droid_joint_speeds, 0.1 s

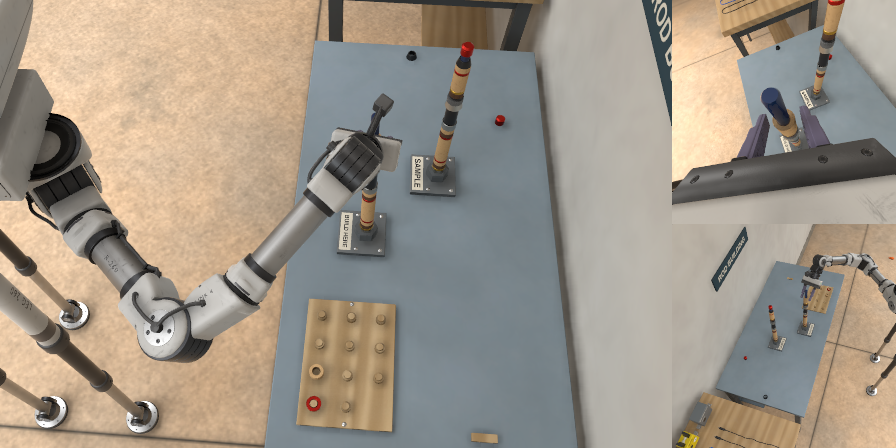R joints 54 90 -66 97 -63 72 -31, 779 94 357, 18 72 -67, 97 -23 1, 44. Torso joints 585. Base. Camera 725 -598 1267, -1 49 -87, 100 2 0

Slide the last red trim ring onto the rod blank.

[0.05, 0.00, 0.04, -0.02, 0.04, 0.06, -0.05, 0.60, 0.000, 0.000, 0.000, 0.00]
